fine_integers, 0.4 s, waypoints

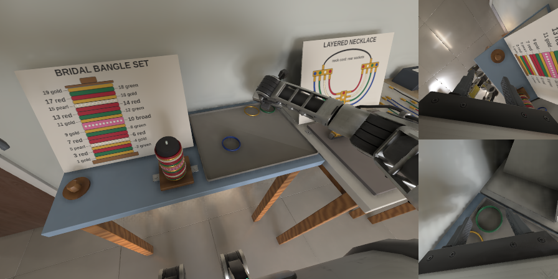R 632 -386 41, 53 -47 -71, -67 -75 0, 75. L 357 354 227, 0 0 -100, 70 -71 0, 60. Base. Head -11 48. Camera 117 -16 452, 65 -13 -75, -20 -98 0
63193,-38596,4125,24983,-9543,10328,7517,35715,35413,22712,-29035,-11951,-64,5975,0,0,0,-1992,8422

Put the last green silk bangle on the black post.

63921,-39106,2232,25027,-9445,10404,7517,35724,35427,22698,-29036,-11954,-55,5975,0,2,3,-1998,8421
